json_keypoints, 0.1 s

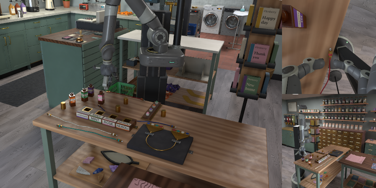R 99 -319 46, -7 2 -100, -97 23 7, 20, tips 0 -23 158, 30 123 159, 0 20 160, -30 123 159. Base. Camera 1697 -200 746, -90 6 -42, 5 100 5
{"arm": {"points": [107.9, -321.6, 165.6, 118.6, -323.6, 44.5, 79.9, -314.4, 47.4], "thumb": [0.0, -22.9, 157.9], "index": [30.3, 122.8, 158.8], "middle": [0.0, 20.3, 160.0], "ring": [-30.3, 122.8, 158.8]}, "base": [0.0, 0.0, 0.000]}

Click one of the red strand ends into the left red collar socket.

{"arm": {"points": [106.2, -322.3, 165.4, 115.3, -323.9, 44.1, 76.8, -314.8, 47.6], "thumb": [0.0, -22.7, 157.9], "index": [30.3, 125.1, 156.4], "middle": [0.0, 20.6, 160.2], "ring": [-30.3, 125.2, 156.4]}, "base": [0.3, 0.0, 0.000]}
